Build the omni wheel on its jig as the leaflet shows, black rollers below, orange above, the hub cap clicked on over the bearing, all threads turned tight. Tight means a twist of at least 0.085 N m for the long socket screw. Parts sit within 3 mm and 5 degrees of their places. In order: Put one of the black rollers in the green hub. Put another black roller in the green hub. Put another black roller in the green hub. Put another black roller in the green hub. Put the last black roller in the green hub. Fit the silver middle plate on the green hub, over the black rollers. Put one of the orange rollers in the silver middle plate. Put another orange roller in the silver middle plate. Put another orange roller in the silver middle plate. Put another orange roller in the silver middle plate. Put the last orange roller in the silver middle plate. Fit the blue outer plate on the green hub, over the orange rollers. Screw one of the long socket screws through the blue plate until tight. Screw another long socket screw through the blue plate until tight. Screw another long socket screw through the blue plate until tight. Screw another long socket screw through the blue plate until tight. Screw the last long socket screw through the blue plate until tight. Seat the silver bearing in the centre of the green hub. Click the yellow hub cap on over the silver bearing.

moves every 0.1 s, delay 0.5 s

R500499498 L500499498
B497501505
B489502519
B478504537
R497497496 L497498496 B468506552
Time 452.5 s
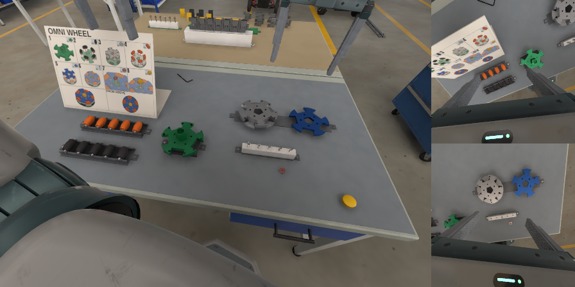C553 R553561357500600500589500455128e606507291 L433549376500600500589500455128e375492314

B462507562
B460507565
B463506563
B469506553
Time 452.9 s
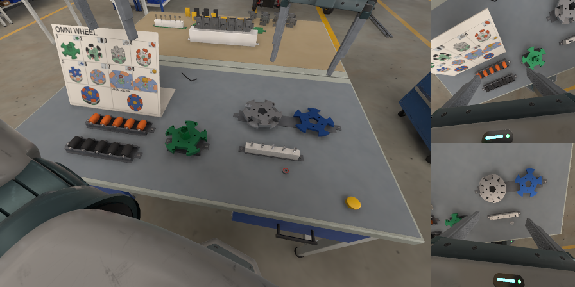C553 R552561356499600499589500455128e606507289 L432549375499600499589500455128e376492315

B477504539
B488502520
hold
hold
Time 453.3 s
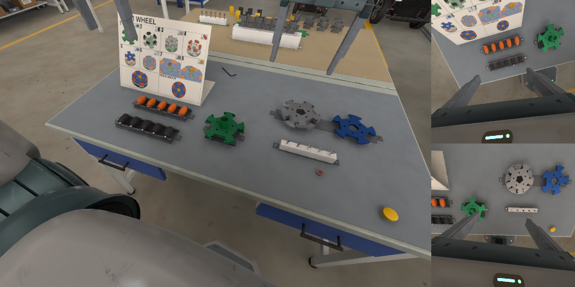C553 R553560356500600500589500455128e609507290 L433549376500600500589500455128e379492318

hold
hold
hold
hold
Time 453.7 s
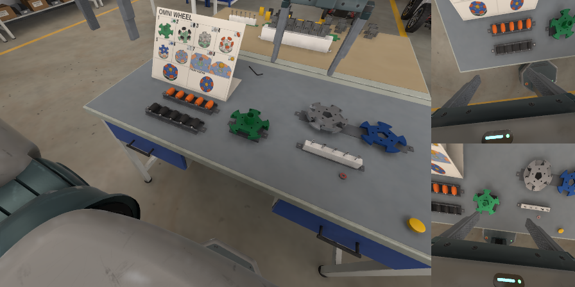C553 R554560357500600500589500455128e607508292 L433549376500600500589500455128e377492315

hold
hold
R506501499500502500500 L501504500
R511503499500504500500 L500511501
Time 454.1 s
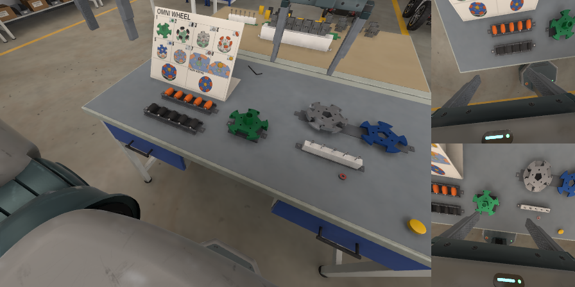C553 R553561357500600500589500455128e605507291 L433549376500600500589500455128e375492313

R525508500500508500500 L500527504
R539514501500511500500 L501541509500500500460
R554519503500514500500 L502556512500500500460
R563523504501515500500 L503565515500500500460
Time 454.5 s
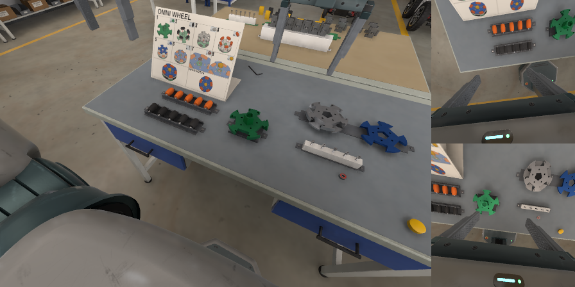C553 R553561357500600500589500455128e605507291 L433549376500600500589500455128e375492314

R568525504501516500500 L502571515501500500460
R568526503500516500500 L501572515501500500460
R569526503500516500500e525516486 L501572514501500499482
R568527504500516500500e522517487 L501572514
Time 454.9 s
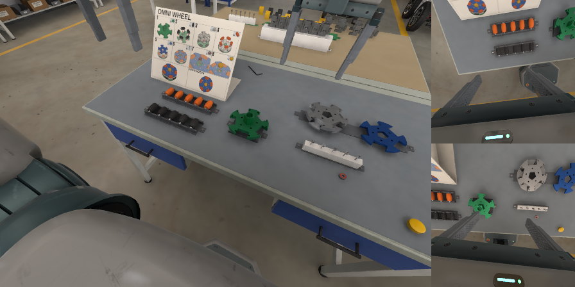C553 R562564357500600499585500447128e610509289 L433559378500600500589500455107e375495316

R569527504501516499500 L501570513
R568528504501517499500 L501566512
R568529504500517499500 L501556510
R567530503500517500500 L501545507501501500500
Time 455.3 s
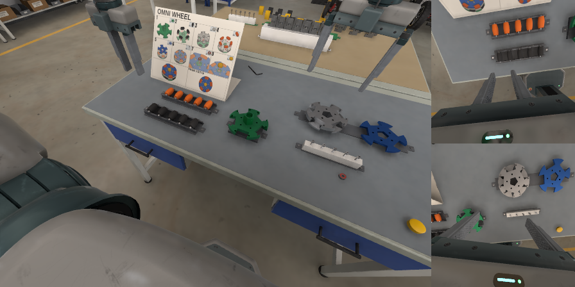C553 R584573359499600500573500432128e621516284 L433583384499600499589500455035e374503323

R563531503500516500500 L501530504
R558530502501515499500 L501517502
R548528502501514499500 L501507500
R537524501501512499500
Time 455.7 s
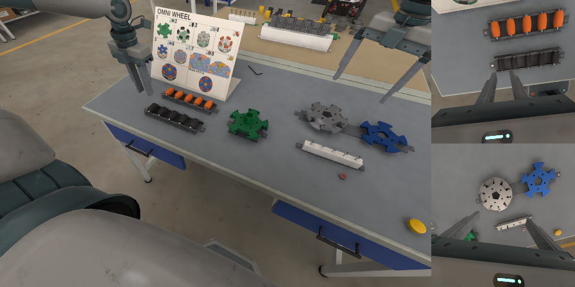C553 R607583361499600500558500419128e629521279 L433607389500600499589500455035e377511330

R523518501500508499500
R513512500
hold
R502502499501501500500 L500498499
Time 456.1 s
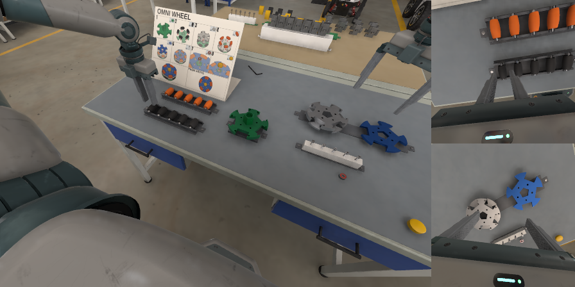C553 R629593363499600500542500409128e632529277 L433618390500600499589500454035e379515335

hold
hold
hold
hold
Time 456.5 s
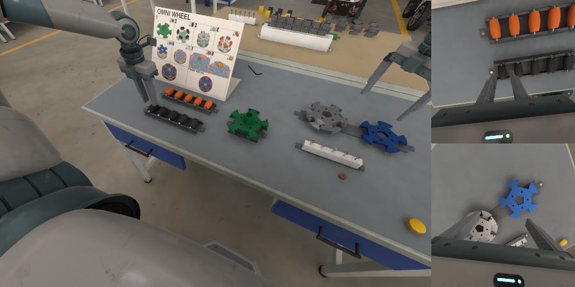C553 R636600363500600499534500406128e633533278 L433619391500600500589500454035e379515335

hold
R500499498
R500498497 L500498497
L500497497
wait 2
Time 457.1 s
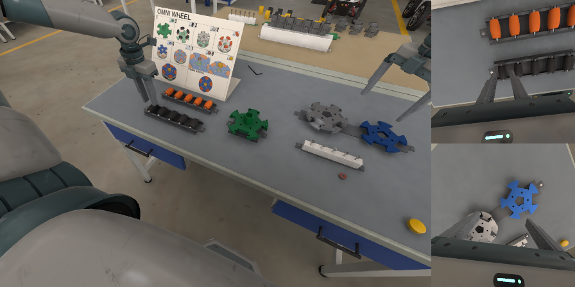C553 R637600363500600500533500406128e633534277 L433619391500600500589500454035e379515335

hold
L499501499500499500500
L499504500500498500500
L499506500
L500507500
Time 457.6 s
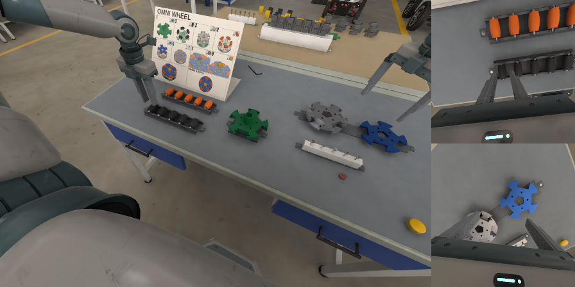C553 R637600363500600500533500406128e634534277 L433618390500600500589500454035e379515335

L500510499
L500513499
L500513498
L500510499
hold
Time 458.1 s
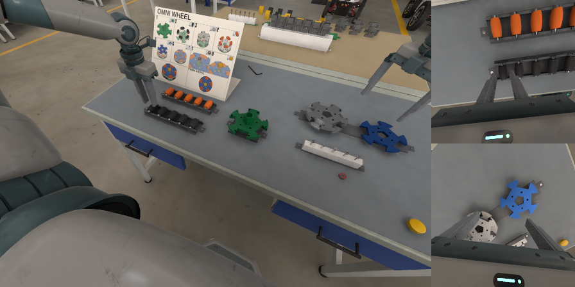C553 R637600363500600500533500406128e634534277 L433620391500600500590500456035e379516335

R500499498 L500501498501500500465
hold
hold
hold
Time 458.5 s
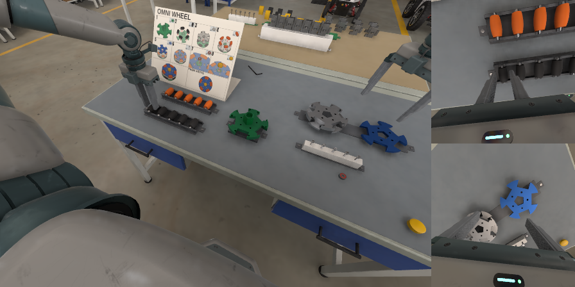C553 R637600363500600500533500406128e634534277 L433624391500600500590500456035e380517336

hold
L501496499
L501493499
L502485498500500501500
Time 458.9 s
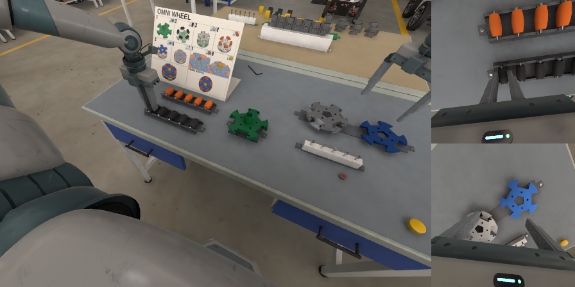C553 R637600363500600500533500406128e634534277 L433625390500600500590500456025e380517337

L505478497500501502500
L516471493501502503500
L529466489502504504500
L545465483503505506500
L557466480503506506500
L565470476503506506500
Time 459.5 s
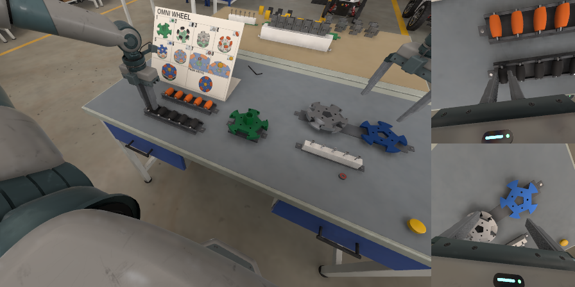C553 R637600363500600500533500406128e634534277 L433624391500600500590500456025e380517336

L569475475503506506500
L571479473504505506500e562477520
L572483473504505505500e557494524
L573485473504505505500e554507527
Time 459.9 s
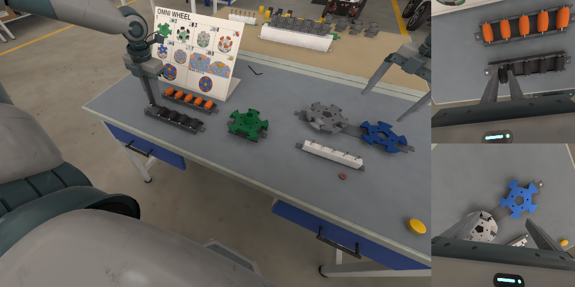C553 R637600363500600500533500406128e634534277 L441614388496600503588505453025e385508337

L571488474503506505500e558511527
R499499499 L566491476503505504500e559511523
L560493478503505504500e555514521
L554495480503504503500e545532525
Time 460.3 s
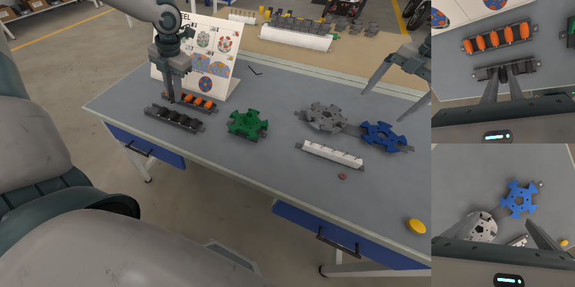C553 R637600363500600500533500406128e634534277 L464605380487599508584515447025e406495342

L547498482503504503500e535557532
L535500487e522562530
L519500493e513544519
Le504521508
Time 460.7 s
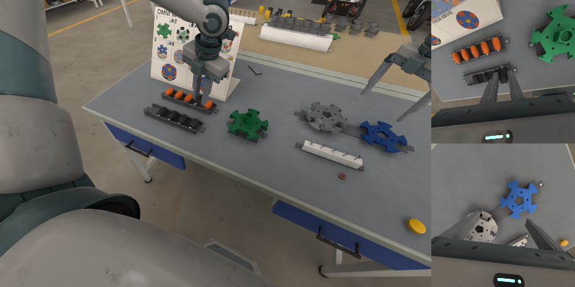C553 R637600363500600500533500406128e634534277 L488601371481597513579523443025e425496350

hold
L499499499
hold
hold
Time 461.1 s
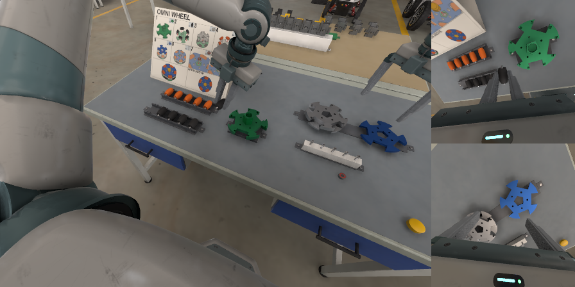C553 R636600363500600500533500406128e633534277 L505600365478596517575528440025e438510360

hold
hold
hold
L499499499
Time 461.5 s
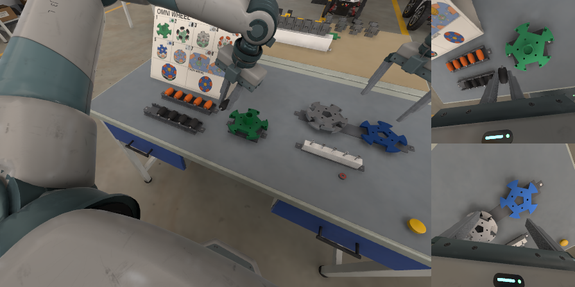C553 R636600363500600500533500406128e634533277 L507599365478596517575528440025e439515361

hold
hold
hold
L500499499500501500500
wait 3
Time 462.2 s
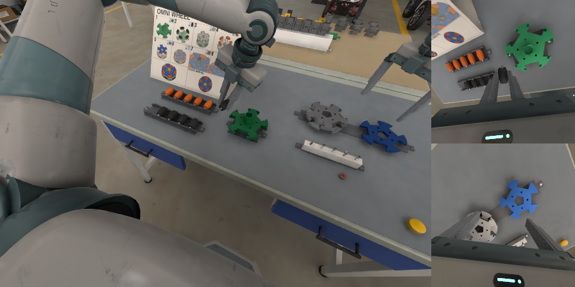C553 R636600363500600500533500406128e633533277 L507599365478596517575528440025e439515361

L500496499
L499493499
L499487500
L498484500
L498484500e499486495
L498488500
L499493500
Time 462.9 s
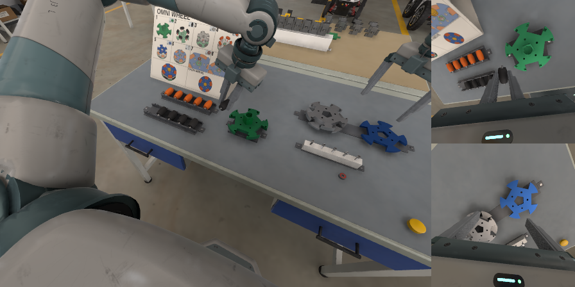C553 R636600363500600500533500406128e633533277 L507599365478596517575528440025e439515361

hold
hold
L499499499
hold
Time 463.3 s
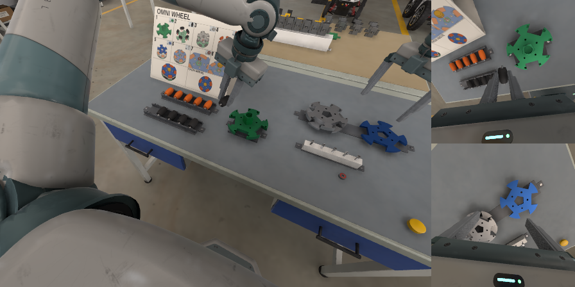C553 R636600363500600500533500406128e633533277 L507595365479596517575528440025e438512360

hold
L503498498e504511505
L506498497e506519508
L506499497e506520508
L504499498e504511504
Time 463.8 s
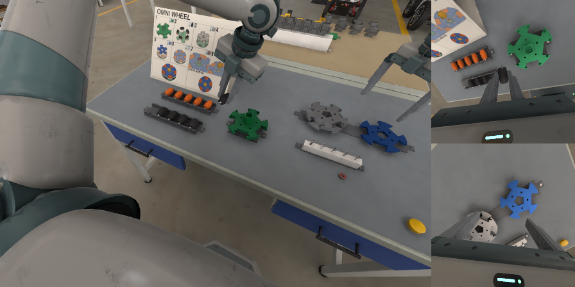C553 R636600363500600500533500406128e633534277 L506594365478596517575528440025e438510359

L501499499501500500500
hold
hold
hold
hold
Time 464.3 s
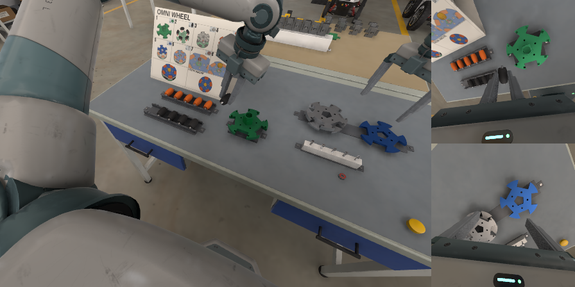C553 R636600363500600500533500406128e633534277 L508594365478596517575528440025e439514361

L499496499
L499493499
L498487500
L498484500e498489496
